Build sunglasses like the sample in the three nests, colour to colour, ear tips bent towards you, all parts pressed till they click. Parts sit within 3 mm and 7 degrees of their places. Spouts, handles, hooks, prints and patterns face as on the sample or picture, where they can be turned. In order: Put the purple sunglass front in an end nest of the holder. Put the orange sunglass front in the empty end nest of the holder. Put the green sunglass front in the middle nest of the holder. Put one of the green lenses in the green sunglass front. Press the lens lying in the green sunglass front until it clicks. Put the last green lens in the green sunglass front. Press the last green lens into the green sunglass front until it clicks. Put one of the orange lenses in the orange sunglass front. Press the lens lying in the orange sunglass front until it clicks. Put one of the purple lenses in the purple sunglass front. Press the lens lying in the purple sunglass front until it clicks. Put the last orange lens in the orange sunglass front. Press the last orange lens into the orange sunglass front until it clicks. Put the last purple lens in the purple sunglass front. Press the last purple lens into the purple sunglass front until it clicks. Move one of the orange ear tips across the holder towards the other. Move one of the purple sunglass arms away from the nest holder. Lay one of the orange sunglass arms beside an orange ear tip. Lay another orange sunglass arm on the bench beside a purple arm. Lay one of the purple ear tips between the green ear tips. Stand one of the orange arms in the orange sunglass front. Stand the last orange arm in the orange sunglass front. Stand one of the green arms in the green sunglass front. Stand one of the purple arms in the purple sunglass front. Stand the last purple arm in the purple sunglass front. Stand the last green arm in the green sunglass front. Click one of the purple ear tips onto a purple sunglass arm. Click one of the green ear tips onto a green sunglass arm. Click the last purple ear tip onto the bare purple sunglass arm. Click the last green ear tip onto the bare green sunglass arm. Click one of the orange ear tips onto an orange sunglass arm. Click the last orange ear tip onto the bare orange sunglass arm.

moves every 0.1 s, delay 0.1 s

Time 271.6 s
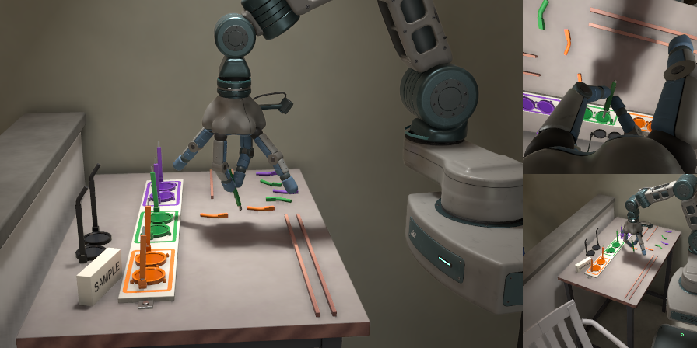C518 R487599542496600504445501417006t500488657i615500645m500513657r381500643e552502547

R464491486506529507500
R463491485507529506500
R463492486508528505500
R463492487509528504500
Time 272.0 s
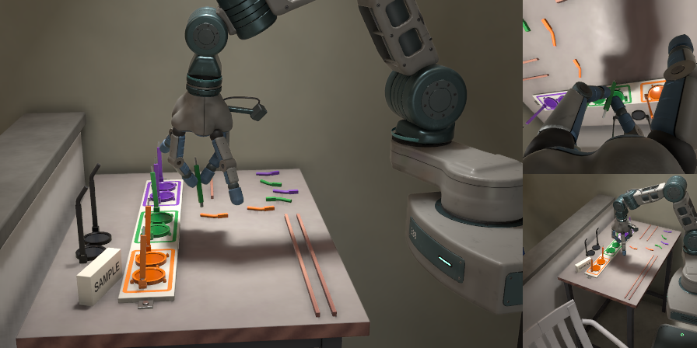C518 R471596537490598515415500447006t500488657i615500645m500513657r381500643e540505538

R465493487509527504500
R468494487508524503500
R476495491506518502500
R485497494504511501500
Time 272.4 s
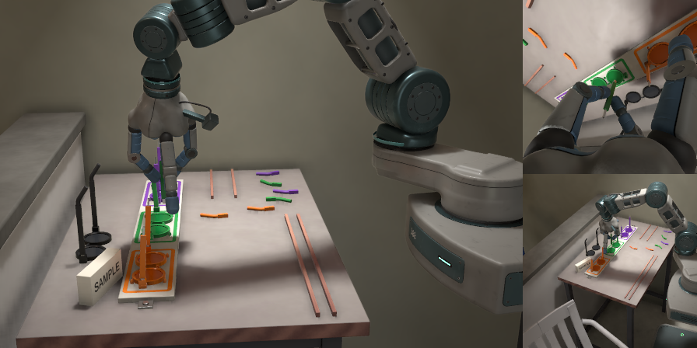C518 R457593532495596529402500481006t500488657i615500645m500513657r381500643e524511525

R492498498503506500500
R496499499502503500500
hold
hold
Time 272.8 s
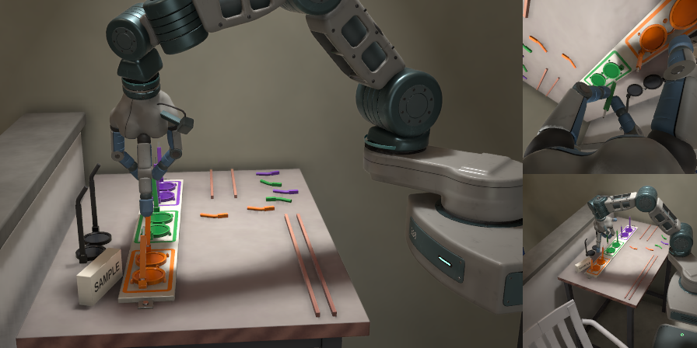C518 R454592531497595532401500490006t500488657i615500645m500513657r381500643e520513521

hold
hold
hold
R500510499500501500500e498507501
R499521499501502501500e496512501
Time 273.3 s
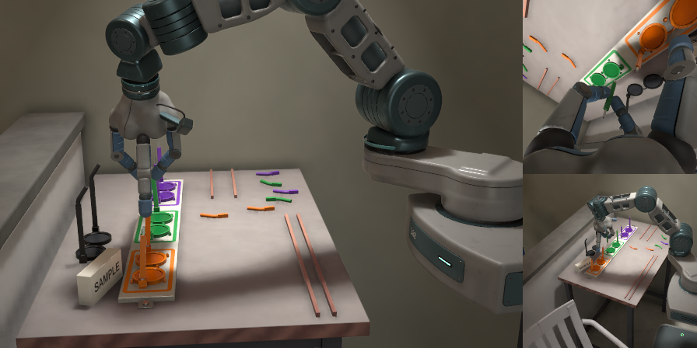C518 R454592531497595532401500490006t500488657i615500645m500513657r381500643e520514521

R499527499501503501500
R499526499501503501500
R499520499
R499513499
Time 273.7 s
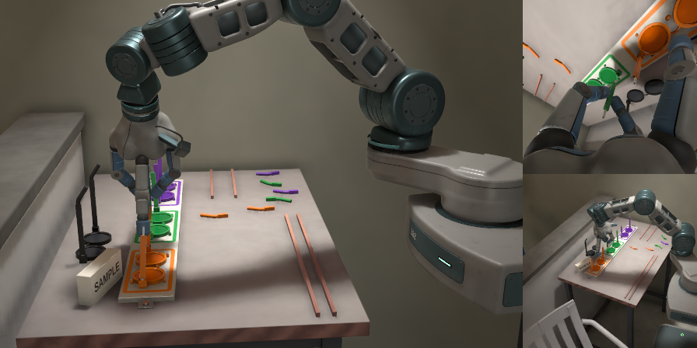C518 R454603531497594534400499494006t500488657i615500645m500513657r381500643e518518521

R500509500500500500500
R501507500
R500506500
R500505500
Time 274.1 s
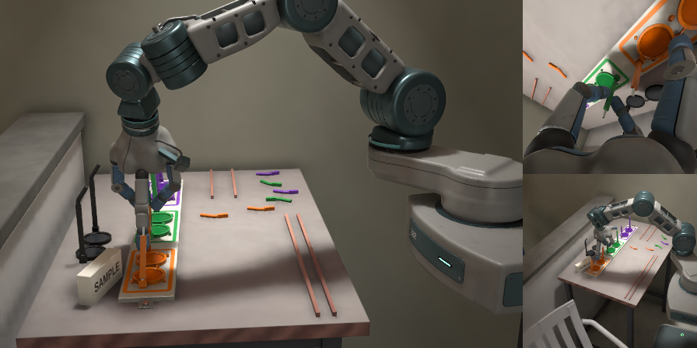C518 R453606531497594534400499494005t500489657i615500645m500513657r381500643e518519521

R500504500
hold
hold
R500495501
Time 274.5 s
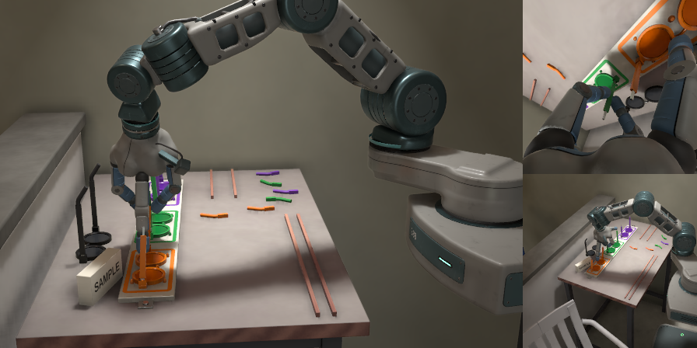C518 R453607530497594534400499494005t500489657i615500645m500513657r381500643e518519521

R500487501
R500480500
R500477499
R500480500
